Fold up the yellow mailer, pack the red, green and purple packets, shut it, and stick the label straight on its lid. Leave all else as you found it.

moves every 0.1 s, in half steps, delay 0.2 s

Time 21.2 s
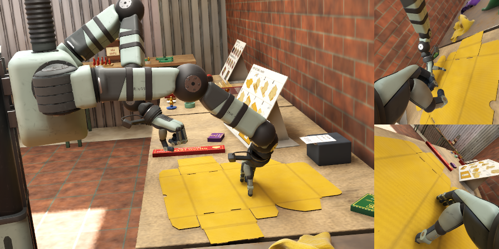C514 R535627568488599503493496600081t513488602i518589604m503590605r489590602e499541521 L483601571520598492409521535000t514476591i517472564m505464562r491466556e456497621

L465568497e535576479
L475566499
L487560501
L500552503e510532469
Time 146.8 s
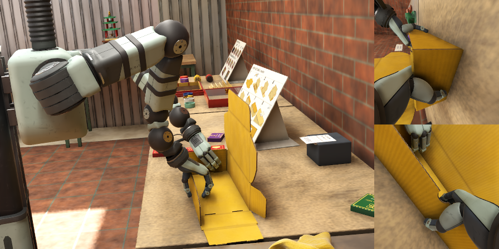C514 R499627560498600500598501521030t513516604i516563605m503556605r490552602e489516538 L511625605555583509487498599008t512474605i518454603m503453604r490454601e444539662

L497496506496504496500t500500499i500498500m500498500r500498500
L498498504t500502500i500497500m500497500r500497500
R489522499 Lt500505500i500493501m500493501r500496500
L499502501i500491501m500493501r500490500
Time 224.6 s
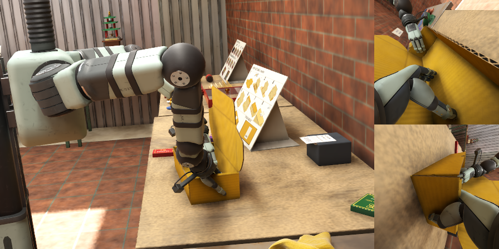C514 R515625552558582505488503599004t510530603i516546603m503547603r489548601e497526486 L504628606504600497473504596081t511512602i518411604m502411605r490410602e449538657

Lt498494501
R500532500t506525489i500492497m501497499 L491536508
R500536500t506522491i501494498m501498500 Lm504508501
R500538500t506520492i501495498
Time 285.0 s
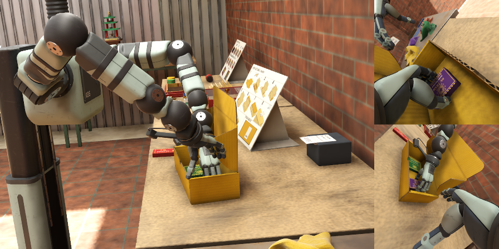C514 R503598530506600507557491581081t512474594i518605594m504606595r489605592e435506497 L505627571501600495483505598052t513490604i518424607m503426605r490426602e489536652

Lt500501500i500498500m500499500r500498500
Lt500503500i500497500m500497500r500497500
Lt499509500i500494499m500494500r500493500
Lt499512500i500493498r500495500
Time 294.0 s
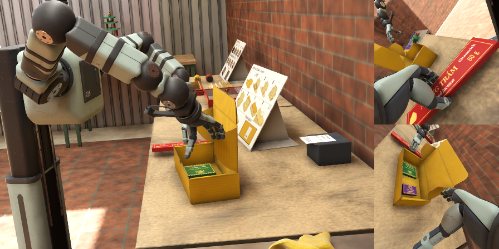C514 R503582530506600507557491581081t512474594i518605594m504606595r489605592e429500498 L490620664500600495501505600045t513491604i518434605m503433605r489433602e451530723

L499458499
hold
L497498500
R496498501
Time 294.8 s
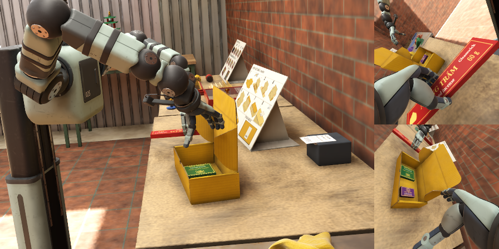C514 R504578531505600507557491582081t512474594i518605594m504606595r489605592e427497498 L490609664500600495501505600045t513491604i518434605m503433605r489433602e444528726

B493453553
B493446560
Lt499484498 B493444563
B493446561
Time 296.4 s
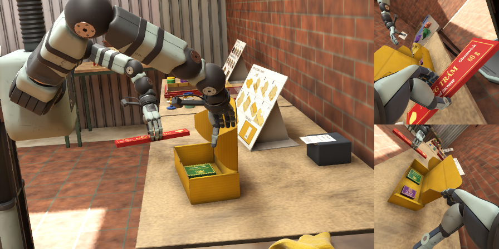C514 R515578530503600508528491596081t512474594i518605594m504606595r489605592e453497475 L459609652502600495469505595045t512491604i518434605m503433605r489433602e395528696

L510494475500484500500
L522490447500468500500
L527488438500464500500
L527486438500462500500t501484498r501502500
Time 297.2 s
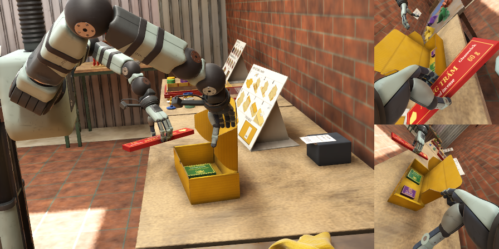C514 R515578530503600508528491596081t512474594i518605594m504606595r489605592e453497475 L467606635503600496436505577045t512491604i518434605m503433605r490432602e402525695

L527488440500462500500
L527488440500464500500
L527488440499464499500
L527488440499462499500
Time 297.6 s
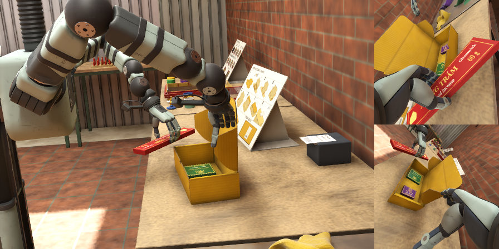C514 R515578530503600508528491596081t512474594i518605594m504606595r489605592e453497475 L474604622504600498417504556045t512491604i518434605m503433605r490432602e417518689

L526488439500462500500e594458404
L526488439500462500500
L527488440500462500500
L526488442499462499500
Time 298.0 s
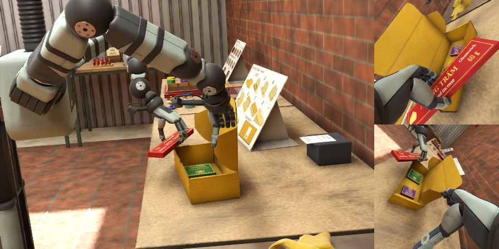C514 R515578530503600508528491596081t512474594i518605594m504606595r489605592e453497475 L480602609504600499405505531045t512491604i518434605m503433605r490432602e437509672

L524486440499462499500
L527488440500462500500
L528488442500462500500
L524488449499464499500
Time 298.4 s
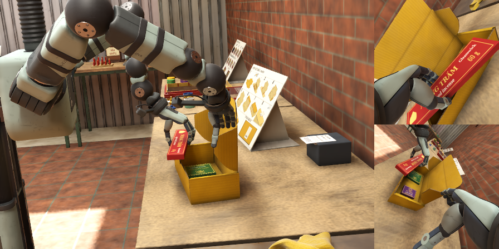C514 R515578530503600508528491596081t512474594i518605594m504606595r489605592e453497475 L487600596505600500400505503045t512491604i518434605m503433605r490432602e451501643

L512492468499478499500
L502496490
hold
hold
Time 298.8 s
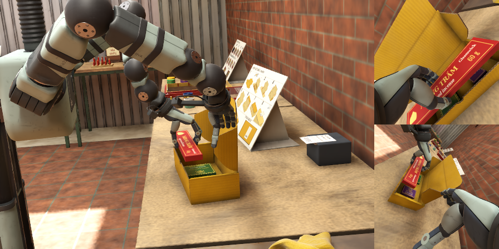C514 R515578530503600509528491596081t512474594i518605594m504606595r489605592e453497475 L492598587505600501402505483045t512491604i518434605m503433605r490432602e454500623

Lt502484498r499502500
hold
L511502501
L535510503501500499500
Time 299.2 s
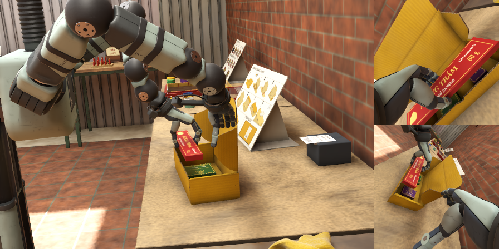C514 R515578530503600508528491596081t512474594i518605594m504606595r489605592e453497475 L492598587505600501402505483045t513491604i518434605m503433605r490432602e454500623

L545520505
L542528505
L530538503e520542501
L511550501
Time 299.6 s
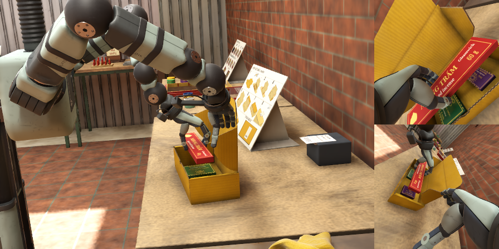C514 R515578530503600508528491596081t512474594i518605594m504606595r489605592e453497475 L498601587505600502402506483045t514491604i518433605m503433605r489433602e456504623

L500556503t499485498i499509499r501502500
L497556503
L497550500
L499534501
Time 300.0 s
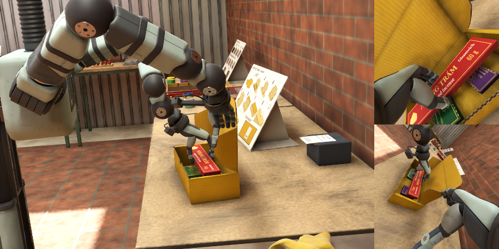C514 R515578530503600508528491596081t512474594i518605594m504606595r489605592e453497475 L502613588505600502402505483045t513491604i517433605m503433605r489433602e460513622

L497524503
L497520503
L496514501
L497504500
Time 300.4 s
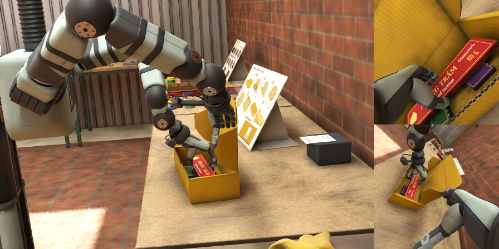C514 R515578530503600508528491596081t512474594i518605594m504606595r489605592e453497475 L502620587505600501402506483045t513491604i517433605m503433605r490433602e462519620

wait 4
L497498503
hold
hold
hold
Lt499492500i500504500m500502500r500501500
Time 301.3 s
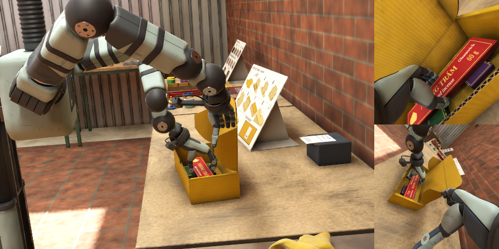C514 R515578530503600508528491596081t512474594i518605594m504606595r489605592e453497475 L502623588505600501402506483045t513491604i517433605m503433605r490433602e462521620

Lt500499500i500501500m500501500r500501500
Lt500501500i500499500m500499500r500499500
hold
Lt500500499i500499500m500498500r500498500
Lt500501500i500499500r500498500
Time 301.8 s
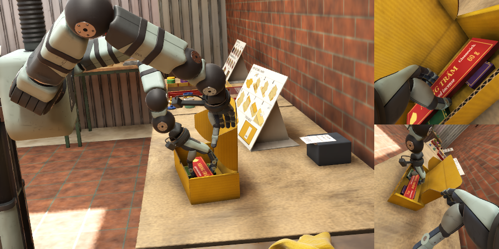C514 R515578530503600508528491596081t512474594i518605594m504606595r489605592e453497475 L502623588505600501402506483048t513493604i517432605m503432605r490432602e462521620

Lt500504500i500494500m500495500r500495500
Lt500507500i500491500m500492500r500491500
Lm500492500r500492500
Lt500503500
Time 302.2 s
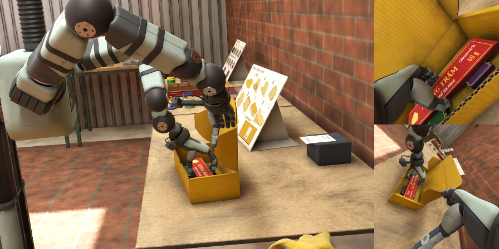C514 R515578530503600508528491596081t512474594i518605594m504606595r489605592e453497475 L502622588506600501402506483055t513495604i517428605m503428605r490428602e462521620

Li501498500
hold
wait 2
R490470533498496491500 L498484504t500503500i500497500m500497500r500497500
R483442564495492486500 L498466504t500506500i500494500m500494500r500494500
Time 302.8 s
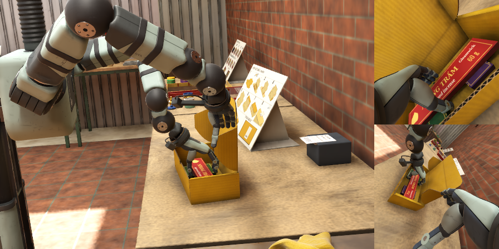C514 R515578530503600508528491596081t512474594i518605594m504606595r489605592e453497475 L502622588505600501402506483065t513500604i518422605m503422605r490422602e462521620

R478430577495490483500 L494444503499498501500t500509500i500492500m500491500r500492500
R476432575495490483500 L491428502t500508499i500493499m500491500r500493500
R479432573495492483500 L487420498r500494500
R481434571495492483500 L478422496e478448517
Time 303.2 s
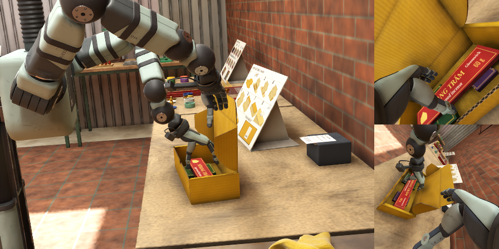C514 R513568541511599506522491597081t512474594i518605594m504606595r489605592e450490479 L502616588505600501402505483078t513506604i518415605m503416605r489416603e461515621

R479434573495490483500 L459434494e477454510
R482434576495490483500 L444454497499502499500
R490442579495488480500 L445482526500514494500
R501456582496486474500 L452506554499528490500
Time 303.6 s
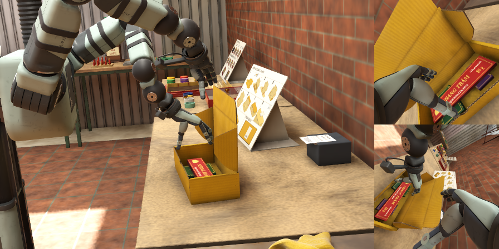C514 R509552558526597504513493599081t512474594i518605594m504606595r489605592e445481488 L496598587505600501402505483081t513511603i518411604m503410605r489410602e456503624

R520484582496486471500 L455518570496534490500
R537510577497486470500 L458522570496534490500
R544526560498486474500 L467518562498530491500
R543532547500486476500 L475516555499526493500e452544643
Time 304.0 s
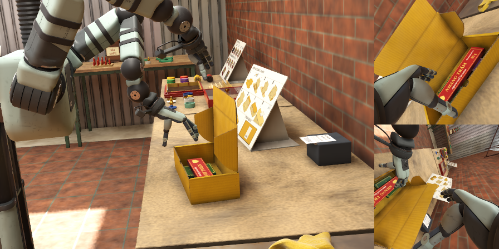C514 R511545576543590504502495600081t512474594i518605594m504606595r489605592e445476500 L485599598512599497401512503081t513511603i518411604m503410605r489410602e452500637

R540532542500488476500 L478514550499524493500e435550637
R542532540500488476500 L479512549499526490500e420556629
R542532540500488476500 L482510551499526490500e406562617
R531524531500492482500 L475512555498528491500e388572606
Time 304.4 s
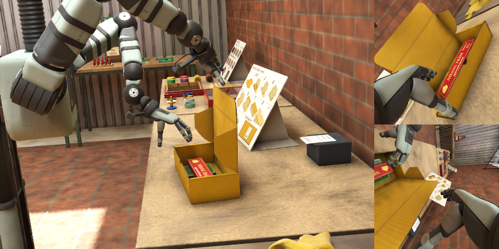C514 R521551586557582508492496600081t512474594i518605594m504606595r489605592e454480511 L481603609516598494403517520081t513511603i518411604m503410605r489410602e442509667

R512510513 L462514556496532490500e371572593
L466512555496534487500
R495498494 L483508550496536487500
L509508546495536488500
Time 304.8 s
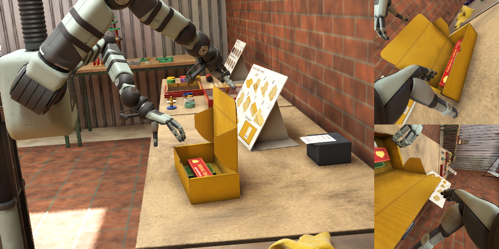C514 R528556593566574511486498599081t512474594i518605594m504606595r489605592e460484518 L474606622522597487413525541081t513511603i518411604m503410605r489410602e417524690

L532506544492534491500
L546504542493534493500
L555500540493534493500
L556498535490534492500
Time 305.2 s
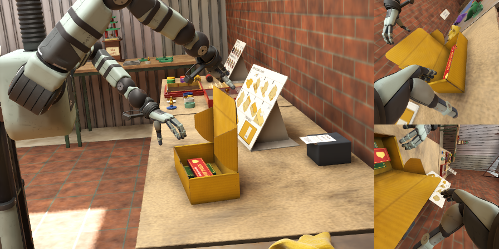C514 R528556593566574511486498599081t512474594i518605594m504606595r489605592e460485517 L478608633525594476429535561081t513511603i518411604m503410605r489410602e404529695

L558496534490534492500
L558496534493532493500
L559498536493532493500
L541500525495524494500
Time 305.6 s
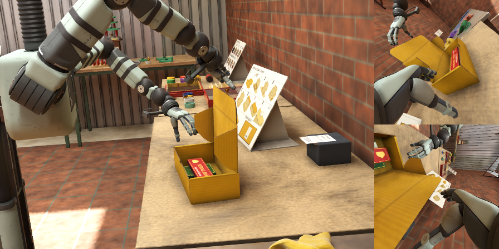C514 R528556593566574511486498599081t512474594i518605594m504606595r489605592e460484517 L491608641523590464449543575081t513511603i518411604m503410605r489410602e415529691

L517500509497512497500
hold
hold
hold
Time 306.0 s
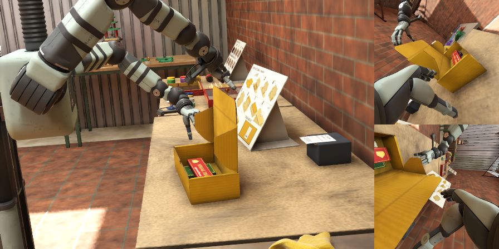C514 R528556593566574511486498599081t512474594i518605594m504606595r489605592e460484517 L498608645520588457462547580081t513511603i518411604m503410605r489410602e425534687

hold
hold
L500498494
hold
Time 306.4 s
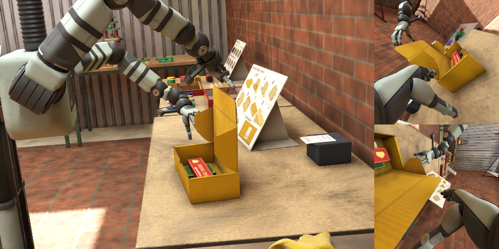C514 R528556593566574511486498599081t512474594i518605594m504606595r489605592e460484517 L498608645520588457462547579081t513511603i518411604m503410605r489410602e425534687

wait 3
Ri500499501
Rt500504504i500495504m500497503r500499501
Rt501509506i500490507m500492506r500495504
Rt500513508i500487508m500488508r500490508
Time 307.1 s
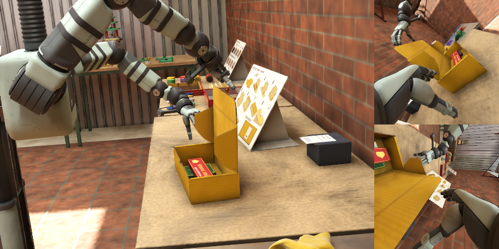C514 R528556593566574511486498599081t512474594i518605595m504606595r489605592e460484517 L498608645520588458462547579081t513511603i518411604m503410605r489410602e426534687

Rt501512506i500489506m500490506r500487508
Rm500491505
Rt500504501r500494503
hold
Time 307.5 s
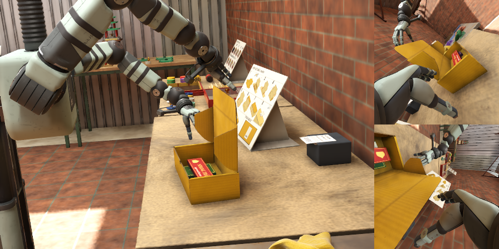C514 R528556593566574511486498599081t513486602i518592603m504595603r489596599e460484517 L498608645520588458462547579081t513511603i518411604m503410605r489410602e426534687

hold
L499504493
L499512484
L502518479
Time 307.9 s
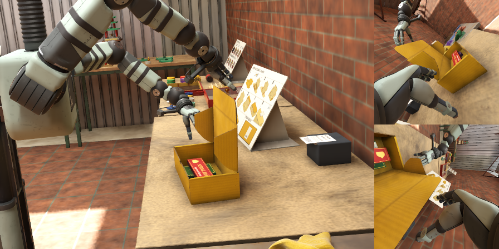C514 R528556593566574511486498599081t513490603i518589604m504590605r489590602e460484517 L498608645520588458462547579081t513511603i518411604m503410605r489410602e426534687

Rt500500501 L502520479
L501522483
L501522489
L499518493
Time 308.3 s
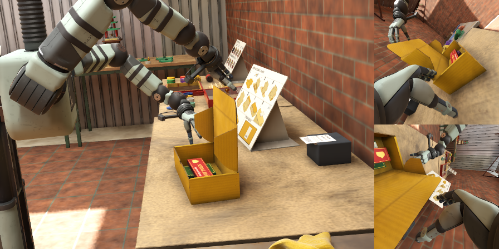C514 R528556593566574511486498599081t512489603i518589604m504590605r489590602e460484517 L499612641520588457462547579081t513511603i518411604m503410605r489410602e428536686

hold
hold
hold
hold
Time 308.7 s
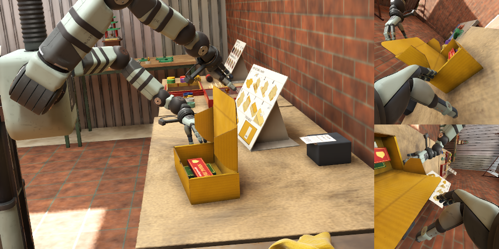C514 R528556593566574511486498599081t513490603i518589604m504590605r489590602e460484517 L499616640520588457462547579081t513511603i518411604m503410605r489410602e430539685

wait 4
L497500500
L497504500
L497508497
L499508496
Lm500502500
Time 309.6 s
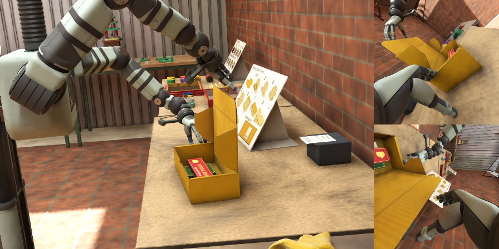C514 R528556593566574511486498599081t513490603i518589604m504590605r489590602e460484517 L499616640520588457462547579081t513511603i518411604m503409605r489410602e430539685

hold
Lm500504501
Lm500505501
R494502497 L497504497i499500500
R479514492 L497506497
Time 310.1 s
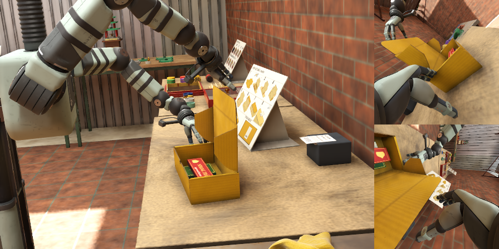C514 R528556593566574511486498599081t513490603i518589604m504590605r489590602e460485517 L499617640521588457462548579081t513511603i518411604m503408604r489410602e430540685

R461526487 L497508497m501506502
R444522486e489492485
R437514487e482488484 Li500501500m500507502
R433516488e482486489 Lm500508502
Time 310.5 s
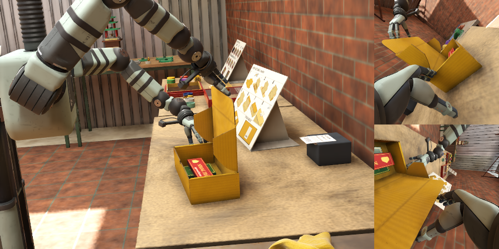C514 R522560591566574511486497599081t512490603i518589604m504590605r489590602e459484516 L499617640521587456462548579081t513511603i517410604m503407604r489410602e430541685

R434522487e486488494 Lm500508502
R437530487e492492497 Lm500509502
R438536488e497498503 L497510497
R442540490t502500500e503502506 Li501500500m500509502
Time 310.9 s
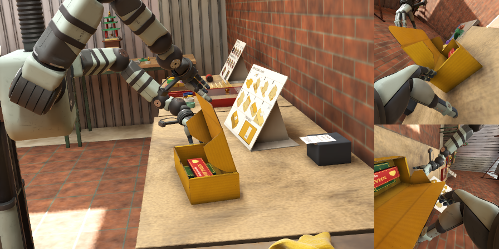C514 R507563589566574512486497599081t511490603i517590604m504590605r489590602e455480513 L499617640521587456462549579081t513511603i517411604m503408605r489410602e430541685

R445544490i502499501e509506510 Lm500510502
R447548489e515512514
R452550489498500504500e521516514
R461550487496500517500t502499500e522518507 Lm500511502
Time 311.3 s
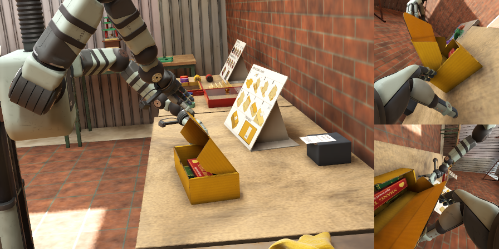C514 R495572587566574512486497599081t512490603i517589604m504590605r489590602e455480514 L499617640522587456462549579081t513511603i518411604m503408605r489410602e430541685

R467550484494500529500
R474546483494500535500i502501500 Li500501500m500512502
R481544485495500537500 Li500502500
R485544486495500537500t501500500i501501500 Li500503501m500512502
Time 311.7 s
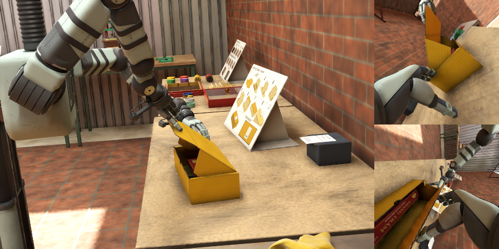C514 R486583584554584509486498599081t513489603i518588605m504590605r489590602e459484515 L499617640522587456462549579081t513511603i518411604m504408605r489410602e430541685

R485548486494500535500 Li500504501m500513502
R488550487494500535500 Li500506502
R492552488494500535500t500500499 Li500507502
R495556488495500537500 Li500508502
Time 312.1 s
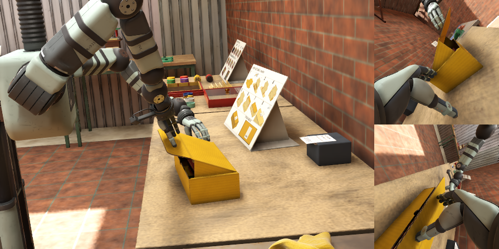C514 R482594581529596505487499599081t513490603i518590604m504590605r489590602e465490514 L500616640522587456463549579081t513511603i518413604m504409605r489410602e430541685

R498552489495500534500 Li500509502
R500530492498500518500t502500500 L496512498i500509502
Rt500500501i499500500 L494510500i500510502
R499500499t499500501 L494512500506500503500i500511502
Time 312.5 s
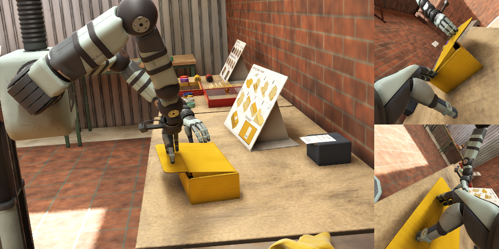C514 R480605579504600501487500599081t513490603i519589604m504591605r489590602e472500515 L500616640522587456463549579081t512511603i518414605m504411606r489410603e430541685

Rm499498500 L494512500i500511502
Rt499500500m500497500 L494512500i500510502
Rm500497500 L499506501507500505500m500509500
L508490506515504502500i500510502m500508500
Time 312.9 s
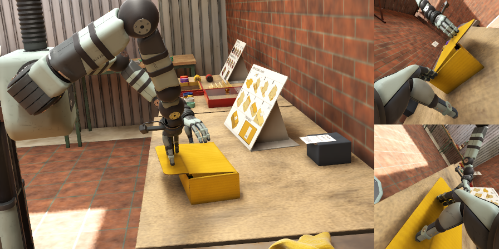C514 R480606579504600501487499599081t513490603i518589604m503591605r489590602e472501515 L500616640522587456463549579081t512511603i517416605m503413606r489410602e430541685

L525474507524506500500i500507502m500501500
L541476498531510499500i500494499m500492499
L550492493536512498500i500488497m500491499
L556500490536512498500i500489497
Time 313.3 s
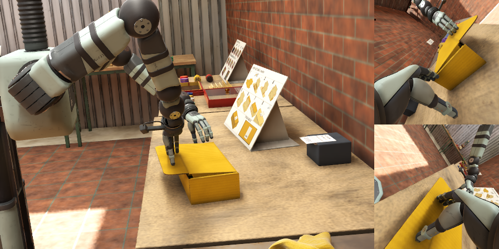C514 R480606579504600501487500599081t513490603i518589604m504589605r489590602e472501515 L502614642521591464465542584077t512511603i517424607m503420606r489410603e432535683

L554502489536512498500
Rm500500501 L552504486536510495500i500496499m500499500
R499500499499498501500 L549506474534508490500
Rm500500501 L535506449528506483500i500505502
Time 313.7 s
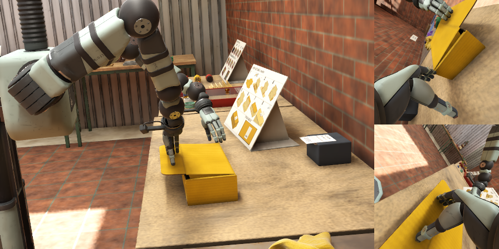C514 R480605579504600501487499599081t513490603i518589604m503589605r489590602e472501515 L516613641520597489475516595081t513511603i518407603m503411605r489410603e443529673

R499502499500500500500 L521506425521504476500i500508503
R499502499 L505504410516500470500i501509503e513472470
Rm501501500 L492506399513498467500i502508503e511480474
L483510394512500468500
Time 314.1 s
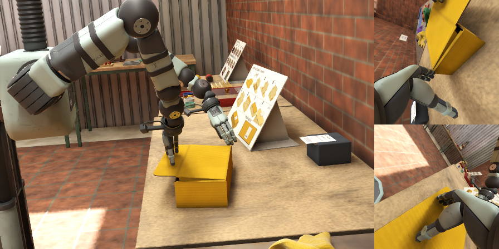C514 R480605579504600501487500599081t513490603i518589604m503588606r489590602e472501515 L523612632533594503480504598081t512511603i515407602m503411605r489410603e450523663

Rm500502499 L475516401510500472500i506501501
L475520436505500485500i507499500
L476522473503502497500i508497500
R500500500 L481522493i509497499
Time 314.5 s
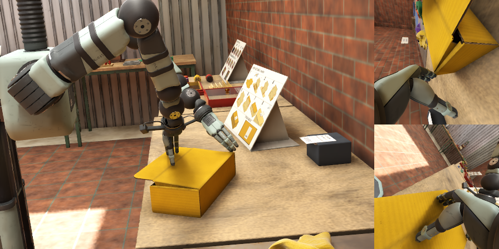C514 R480605579504600501487500599081t513490603i518589604m504590605r489590602e472501515 L522611609557582509479503598081t513511603i512416605m503410605r489410602e453519657

Li510498499
hold
Li511500500
L489508499i512500500
